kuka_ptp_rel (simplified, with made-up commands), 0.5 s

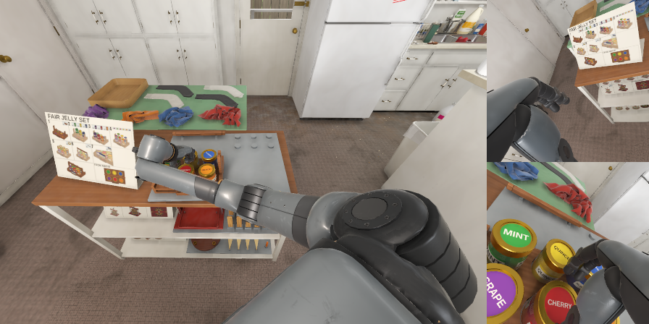R joints 43 7 -32 64 -8 -95 89, 679 -138 135, 1 -1 -100, 57 -82 1, 73, tips 14 2 123, 28 90 124, 6 92 124, -13 40 62. L joints -2 65 43 133 77 -103 25, 416 421 445, 0 0 -100, -100 0 0, 96, tips 17 13 122, 29 -106 123, 6 -107 125, -18 -107 121. Torso joints 736. Base. Head -35 46. Camera 116 -46 692, 57 -40 -72, -57 -82 0

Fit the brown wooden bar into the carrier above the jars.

R: PTP_REL {A1 1.09, A2 11.08, A3 4.57, A4 7.13, A5 8.58, A6 2.70, A7 -15.56}
R: GRIP(71.8)
R: SET_thumb({thumb_x 1.0, thumb_y 0.7, thumb_z 0.2})
R: SET_middle({middle_x 0.0, middle_y -0.9, middle_z 0.0})
R: SET_ring({ring_x 0.2, ring_y 0.1, ring_z 2.7})
L: PTP_REL {A1 0.05, A2 0.05, A3 0.00, A4 -0.12, A5 0.04, A6 0.00, A7 -0.05}
